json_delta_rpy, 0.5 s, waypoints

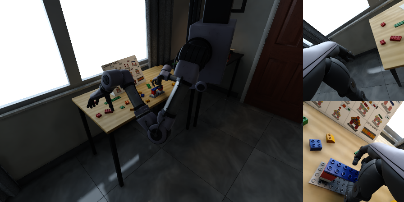R 445 -337 71, -2 2 -100, 90 -44 -3, 26, tips 15 18 109, 23 75 110, 5 44 73, -11 40 65, -27 38 59. L 460 340 288, 0 0 -100, -100 0 0, 96, tips 15 12 123, 26 -105 124, 5 -106 125, -16 -106 122, -40 -102 103. Base. Camera -90 862 789, 37 -75 -55, -90 -44 -1

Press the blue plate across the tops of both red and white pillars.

{"right": {"position": {"x": -2.8, "y": -3.7, "z": 25.0}, "rotation": {"roll": -5.6, "pitch": -9.6, "yaw": 0.5}, "grip": 0.28, "thumb": {"thumb_x": 0.1, "thumb_y": 0.1, "thumb_z": 0.0}, "index": {"index_x": 0.2, "index_y": 0.0, "index_z": 0.0}, "middle": {"middle_x": 0.0, "middle_y": 0.1, "middle_z": 0.2}, "ring": {"ring_x": -0.1, "ring_y": 0.1, "ring_z": 0.3}, "little": {"little_x": -0.5, "little_y": -0.1, "little_z": 0.1}}, "left": {"position": {"x": -0.1, "y": 0.0, "z": 0.0}}, "base": {"forward": 0.0, "left": -0.1, "turn_left": 0.0}}
